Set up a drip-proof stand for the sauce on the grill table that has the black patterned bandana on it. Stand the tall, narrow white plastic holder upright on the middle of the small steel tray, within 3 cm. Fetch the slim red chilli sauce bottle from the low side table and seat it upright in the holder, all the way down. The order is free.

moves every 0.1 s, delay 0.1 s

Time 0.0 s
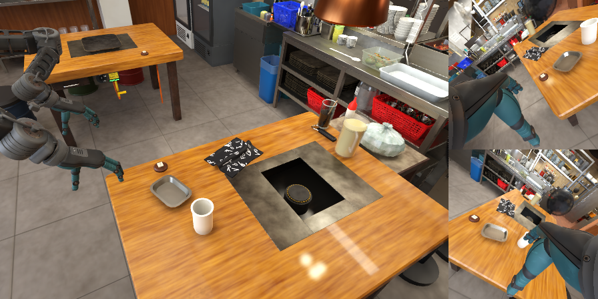C540 R417643384500600500589501546096t515488623i521606624m504606625r487607622e342527350 L367661470500600500411500455096t515512623i521394624m504394625r487393622e321604547

hold
B502500497
B507500490
B514500480
B521500470
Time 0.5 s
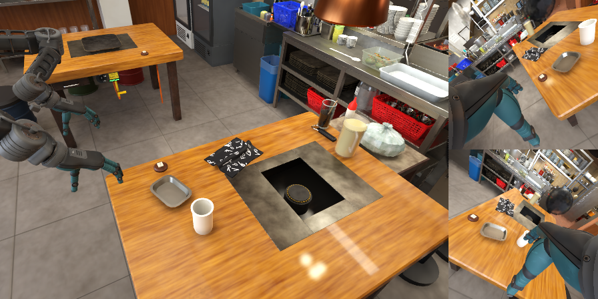C540 R417643382499600500590501544096t515488623i521606624m504606625r487607622e342527350 L369661469500600500410500457096t515512623i521394624m504394625r487393622e323604547

B528501461
B535502452
B541503444
B547506437
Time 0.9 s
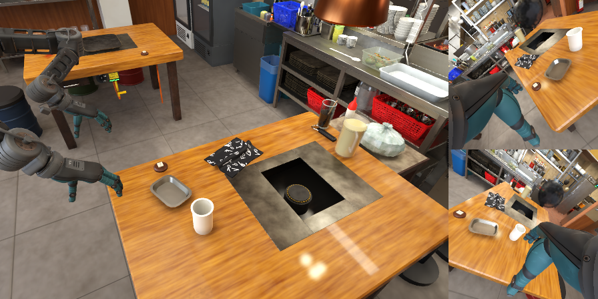C540 R420643371500600500595500532096t515488623i521606624m504606625r487607622e341527348 L383661463500600500405500468096t515512623i521394624m504394625r487393622e345604546

B552509431
B555512427
B557516423
B559520420
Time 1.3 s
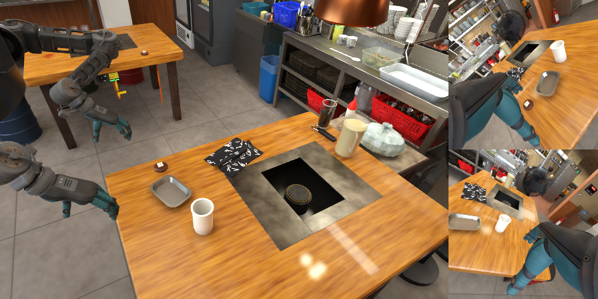C540 R422643356500600500599500512096t515488623i521606624m504606625r487607622e340527349 L405661453500600500401500489096t515512623i521394624m504394625r487393622e384604542

B559524419
B557528419
B554530421
B550532423
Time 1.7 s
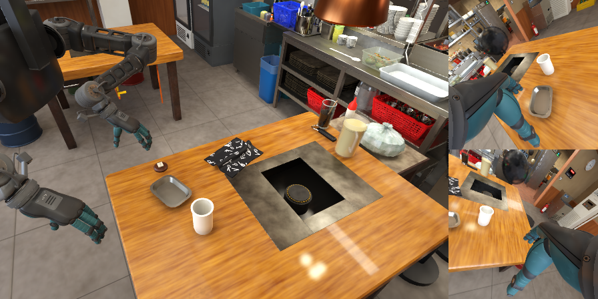C540 R419643345500600500600500490096t515488623i521606624m504606625r487607622e337527357 L423660444500600500401500510096t515512623i521394624m504394625r487393622e426604533

B545533427
B540532432
B534531439
B528529446
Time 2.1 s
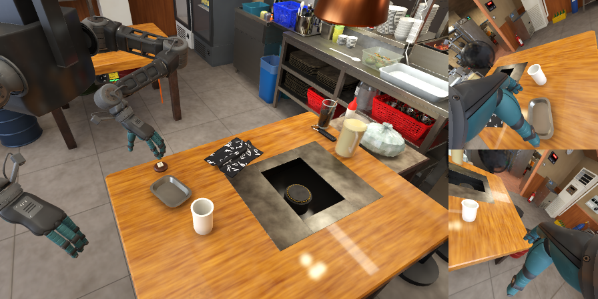C540 R410643339500600500594500466096t515488623i521606624m504606625r487607622e334527369 L438660434500600500406500534096t515512623i521394624m504394625r487393622e459604522

B522525454
B517520462
B512515471
B507510481
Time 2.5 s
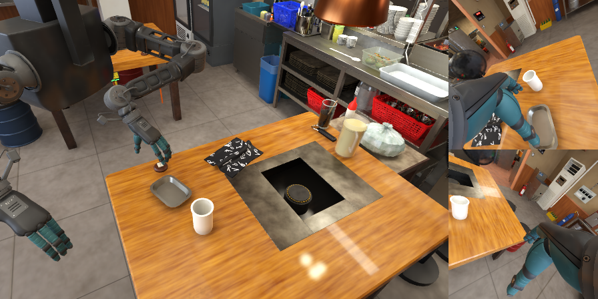C540 R403643340500600500589500455096t515488623i521606624m504606625r487607622e331527380 L443661430500600500411500545096t515512623i521394624m504394625r487393622e477604513

B503505492
hold
hold
hold
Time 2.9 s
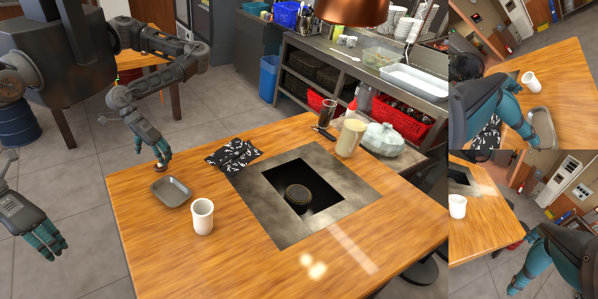C540 R401643340500600500588500452096t515488623i521606624m504606625r487607622e330527383 L443661429500600500412500548096t515512623i521394624m504394625r487393622e481604511

hold
L512502492500503500500t500498501i500502501m500502500r500503500
L525503482500506500500t500494502i500503501
L536504476500510500500t500499500i500501500m500501500r500502500
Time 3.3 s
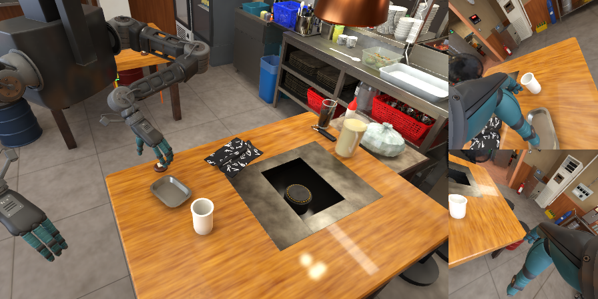C540 R401643340499600500588501452096t515488623i521606624m504606625r487607622e331527382 L447661427500600500414500551096t515511623i521395625m504395625r488395622e481604511

L540505472500513500500t499500500i500501500m500501500e504493508
L543506470499515500500t500501500e503493506
L544506469499516500500e502496504
L544507470499517500500e500500500
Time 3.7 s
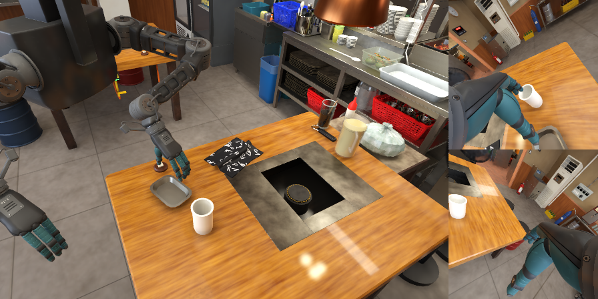C540 R401643340499600500588501452096t515488623i521606624m504606625r487607622e331527382 L464664414500600500425500567096t515509624i521397625m504396625r488396622e483602514

L543508471499517500500e499500497
L540511472499515500500
L537516474499513500500
L527523481499510500500
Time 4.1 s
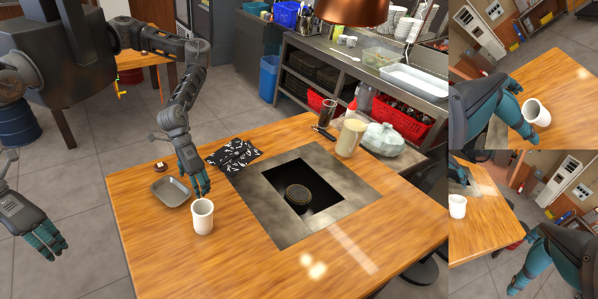C540 R401643340500600500588500452096t515488623i521606624m504606625r487607622e331527383 L481668402500600501443499582096t515510624i521397625m504396625r488396622e482602512

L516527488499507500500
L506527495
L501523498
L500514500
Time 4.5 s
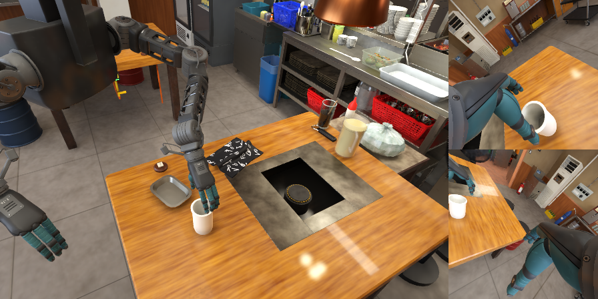C540 R401643340499600500588501452096t515488623i521606624m504606625r487607622e331527383 L487679397500600500450500587096t515510624i521397625m504396625r488396622e479608508

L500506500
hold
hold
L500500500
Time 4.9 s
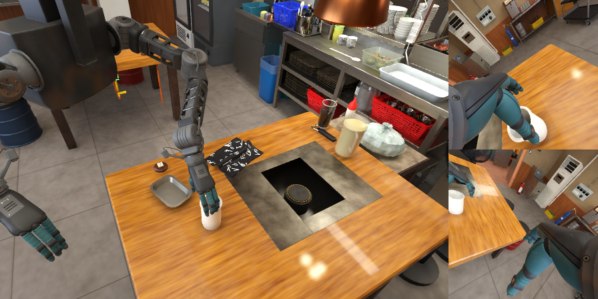C540 R401643340499600500588501452096t515488623i521606624m504606625r487607622e331527383 L488681397500600500450500587096t515510624i521397625m504396625r488396622e478610507

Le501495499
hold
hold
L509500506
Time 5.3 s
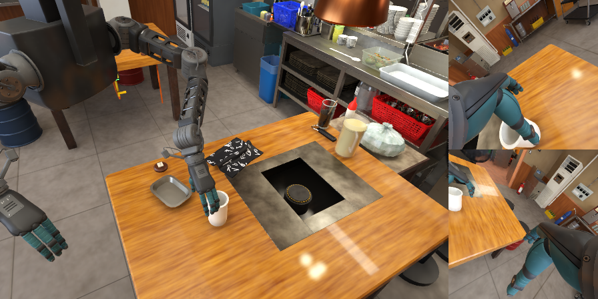C540 R401643340500600500588500452096t515488623i521606624m504606625r487607622e331527383 L488681397500600500450500587096t515510624i521397625m504396625r488396622e479609507

L518500512
L523500516
L522500515
L519500513
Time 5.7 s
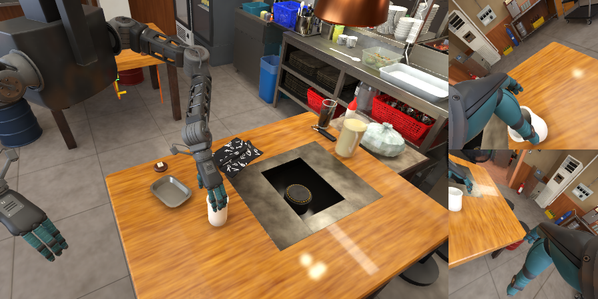C540 R401643340500600500588501452096t515488623i521606624m504606625r487607622e331527383 L495681402500600500450500587096t515510624i521397625m504396625r488396622e480609511

L515500510
L509500506
L504501503
hold
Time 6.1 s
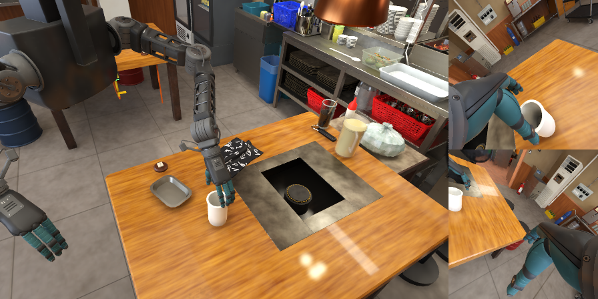C540 R401643340500600500588500452096t515488623i521606624m504606625r487607622e331527383 L500681406500600500450500587096t515510624i521397625m504396625r488396622e482609515

hold
hold
L501511501
L502522502
L502527502e496509495
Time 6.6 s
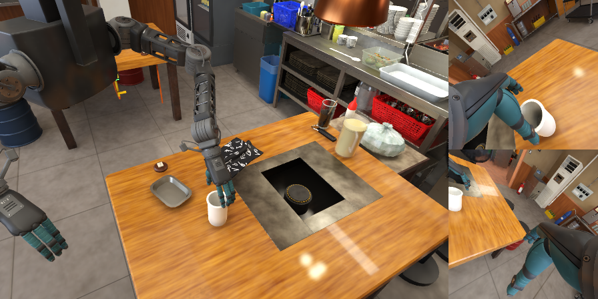C540 R401643340500600500588500452096t515488623i521606624m504606625r487607622e331527383 L501683406500600500450500587096t515510624i521397625m504396625r488396622e482610515

L501524500e495508495
L501519499
L500515500
L500508501
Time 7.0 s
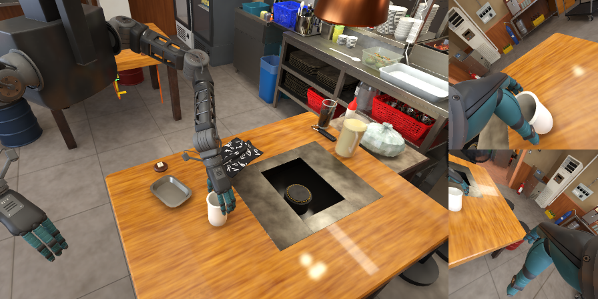C540 R401643340499600500588501452096t515488623i521606624m504606625r487607622e330527382 L501693406500600500450500587096t515510624i521397625m504396625r488396622e479614513

hold
L500500500
Lt500493501i500506501m500506500r500506500
Lt500487501i500514501m500512500r500512500
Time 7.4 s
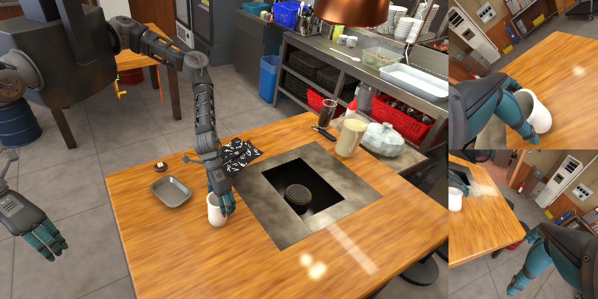C540 R401643340500600500588501452096t515488623i521606624m504606625r487607622e330527382 L501696407500600500450500587096t515509624i521397625m504396625r488396622e479615513

Lt500488500i500513500m500512500r500512500
Lt500490499i500510499m500512500r500512500
Lt500490499i500510499m500512500r500512500
Lt500494500i500505500m500510500r500505500
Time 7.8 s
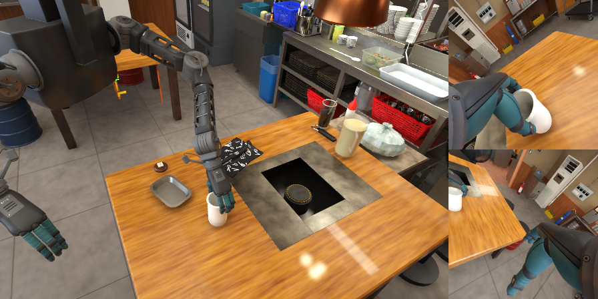C540 R401643340499600500588501452096t515488623i521606624m504606625r487607622e330527382 L501696407500600500450500587068t515495624i521412625m504411625r488412622e479615513

Lt500498500i500501500m499500500r500505500
Lt500491500i500504500m500500499
Lt500484499i500507500m500501499
Lt501480499i500510500m501504499
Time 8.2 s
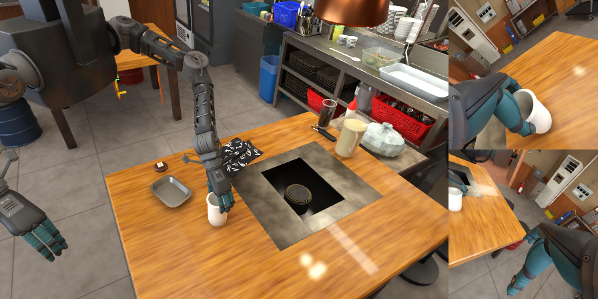C540 R401643340499600500588501452096t515488623i521606624m504606625r487607622e330527382 L501696407500600500450500587066t515495624i521414625m504414625r488418622e479615513

Lm500505500
Li499512500m500506500r500501500
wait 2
L500490500
L500478500500501500500
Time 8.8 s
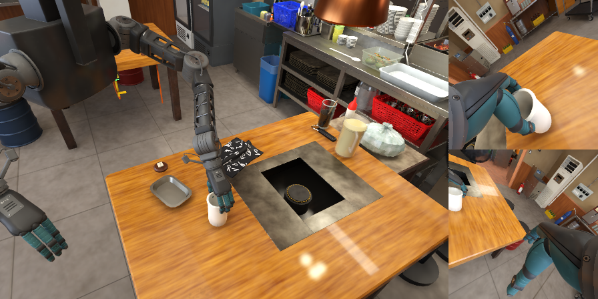C540 R401643340499600500588501452096t515488623i521606624m504606625r487607622e330527382 L501696407500600500450500587064t515492624i521413625m504413625r488419622e479615513

L498467501500504500500
L492462505500506500500
L479467513500509500500e511480521
L467479520500511500500e510484526
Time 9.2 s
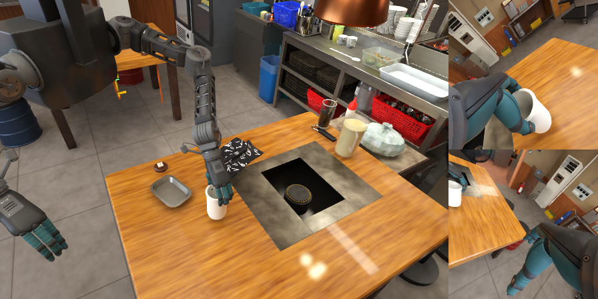C540 R401643340500600500588500452096t515488623i521606624m504606625r487607622e330527382 L500683408500600500455501589064t515492624i521413625m504413625r488419622e482610517

L460490524500513500500e508490528
L458495525501514500500
L458498526501514501500
L459499526500514501500
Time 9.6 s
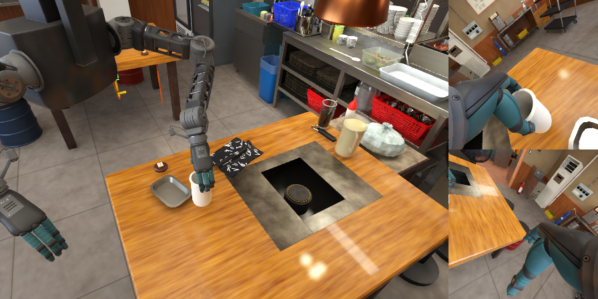C540 R401643340500600500588501452096t515488623i521606624m504606625r487607622e331527383 L484677417501600500472501596064t515492624i521413625m504413625r488419622e486605529

L459501525500513501500
L460501524501512500500e501497517
L464500522501510500500e500497513
L469500519500508501500e500498512
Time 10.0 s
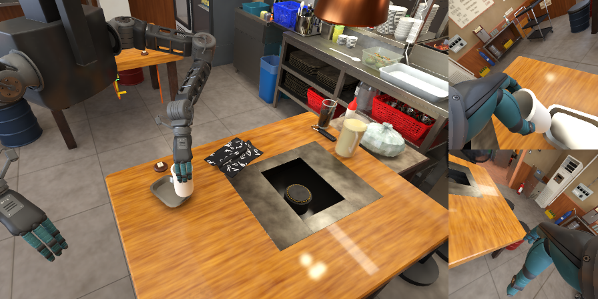C540 R401643340500600500588501452096t515488623i521606624m504606625r487607622e331527383 L466677429501600500491500600064t515492624i521413625m504413625r488419622e486605538

L473500516500507501500
L479500513500505500500
L488500508
L495500503
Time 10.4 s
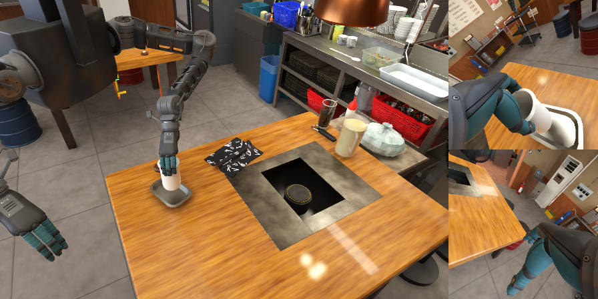C540 R401643340500600500588501452096t515488623i521606624m504606625r487607622e331527383 L455677436501600499501501600064t515492624i521413625m504413625r488419622e486605543

hold
hold
L498507501
L496515503
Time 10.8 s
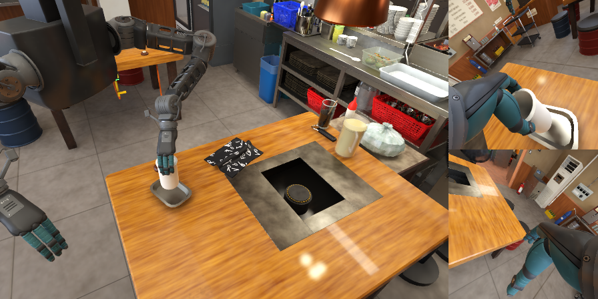C540 R401643340499600500588501452096t515488623i521606624m504606625r487607622e331527383 L453677437500600500501500600064t515492624i521413625m504413625r488419622e486605543

L495523504
L496526504
L498526503
L499522501
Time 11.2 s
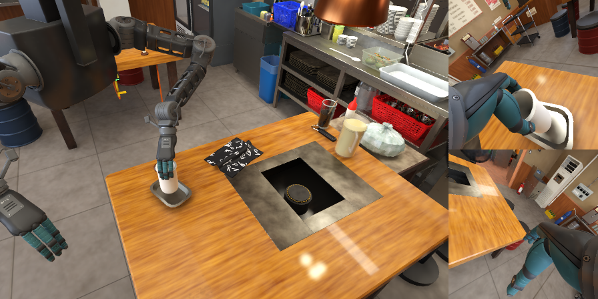C540 R401643340499600500588501452096t515488623i521606624m504606625r487607622e331527383 L452685438500600500501500600064t515492624i521413625m504413625r488419622e485611543

L500517500
L500512500e498505496
L500507500e500500498
hold
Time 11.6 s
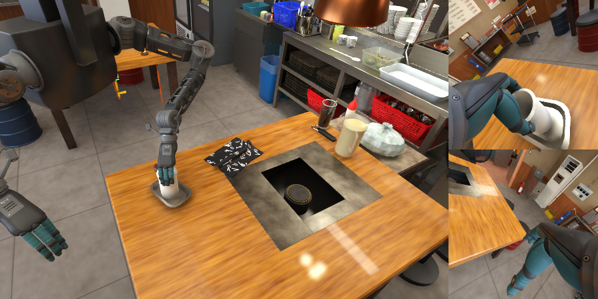C540 R401643340499600500588501452096t515488623i521606624m504606625r487607622e331527383 L451694439500600500501500600064t515492624i521413625m504413625r488419622e484615543

L500502500500500499500
Lt500482499
hold
L500499500
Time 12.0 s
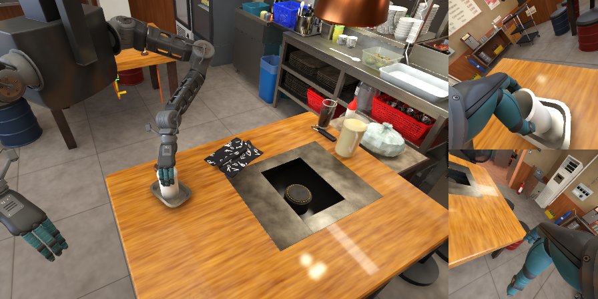C540 R401643340500600500588501452096t515488623i521606624m504606625r487607622e331527382 L452694438501600499501501600064t515493624i521413625m504414625r488419622e484615542

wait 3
L500501500t500485499i500510499m501505499
Lt500494500i500504500m500502500
Lt500501500i500499500m500499500r500499500
L500500500t500503500i500497500m500497500r500497500
Lt500504500i500495500m500495500r500495500
Lt500512500i500488500m500488500r500484500
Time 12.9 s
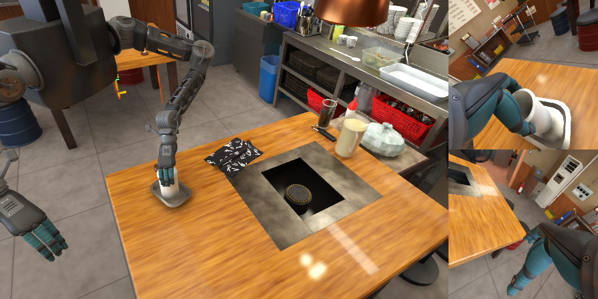C540 R401643340499600500588501452096t515488623i521606624m504606625r487607622e331527382 L452694438501600499501501600068t515495624i521412625m504412625r488418622e484615542

Lt500510500i500491500m500491500r500485500
Lt500506500r500489500
hold
L500494500
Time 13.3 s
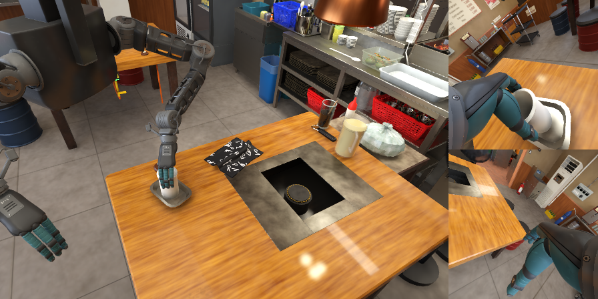C540 R401643340499600500588501452096t515488623i521606624m504606625r487607622e331527382 L452694438501600499501501600088t515505624i521401625m504402625r488403622e484615542

L500485500t500503500i500497500m500496500r500496500
L500474500t500507499i500493499m500492500r500492500
L500466500
L500460500e505477503
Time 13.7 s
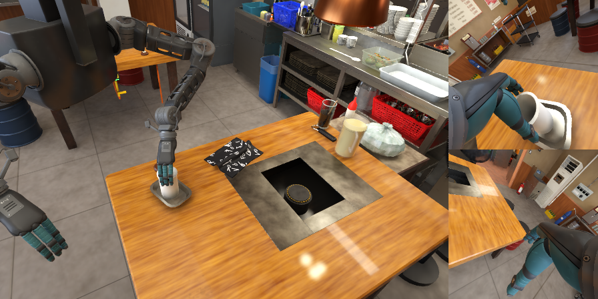C540 R401643340499600500588501452096t515488623i521606624m504606625r487607622e331527382 L451688438501600499501501600096t515509624i521398625m504398626r487397622e485612543

L500457500e505474503
L500458500e504474502
L499462500
L500467500
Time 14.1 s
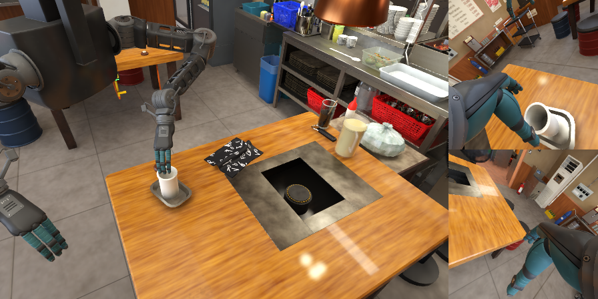C540 R401643340500600500588500452096t515488623i521606624m504606625r487607622e330527382 L451671438501600499501501600096t515512623i521394624m504394625r487394622e487602545

L500471500
L500482500
L499493499
L499500500500500501500
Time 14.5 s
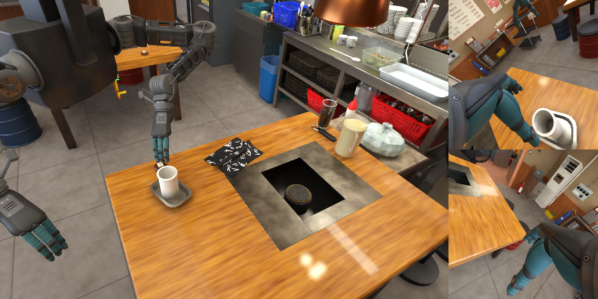C540 R401643340500600500588500452096t515488623i521606624m504606625r487607622e331527382 L452659439501600499501501600096t515512623i521394624m504394625r487394622e487595546

L500500500
hold
hold
hold
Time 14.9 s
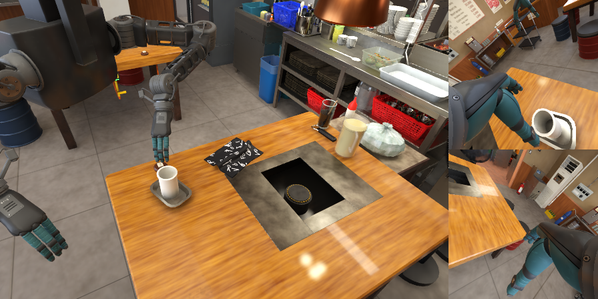C540 R401643340499600500588501452096t515488623i521606624m504606625r487607622e331527382 L451659438500600499501501600096t515512623i521394624m504394625r487394622e487595546

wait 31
Lr500501500
Li501500500m501500500r500521500
Li502500500m502500500r501549487
Li502500500r502562458
Lr502541449
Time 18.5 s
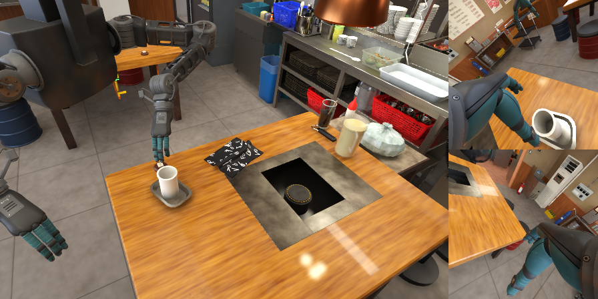C540 R401643340499600500588501452096t515488623i521606624m504606625r487607622e331527382 L451659438500600499501501600096t515512623i522395624m505394625r488431616e487596546

Lr502516463
Lr501502485
Lr500501493
Lr500500495
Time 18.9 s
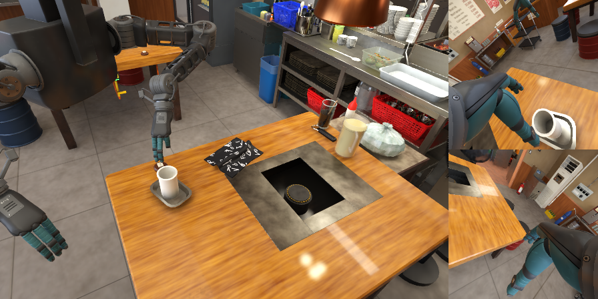C540 R401643340499600500588501452096t515488623i521606624m504606625r487607622e331527382 L451659438500600499501501600096t515512623i523395624m506394625r490460570e487596546

B501500500
B503503500
B505509500
B509514500
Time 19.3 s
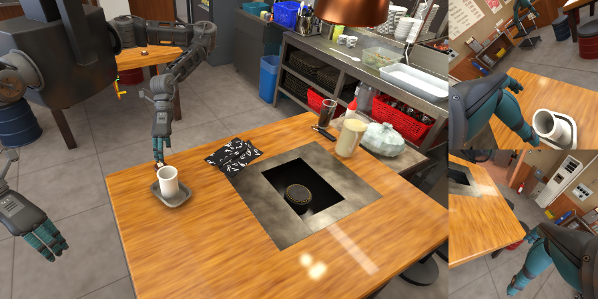C540 R402643340499600500588501452096t515488623i521606624m504606625r487607622e331527382 L452659438500600499501501600096t515512623i523395624m506394625r490460566e488596546

B513518500
B516523500
B519528500
B522532500
